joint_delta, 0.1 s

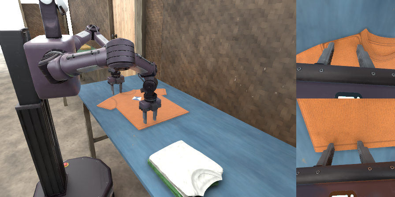R joints 111 37 -127 103 -63 11 -133, 481 -195 30, 0 0 -100, 96 27 0, 51. L joints 115 56 -129 129 -68 0 84, 361 228 31, 0 0 -100, 96 27 0, 50. Torso joints 636. Base. Camera 217 -1011 568, 27 86 -43, 96 -29 1

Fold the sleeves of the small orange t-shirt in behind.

R497499499498502498499500 L494497499497504496499500
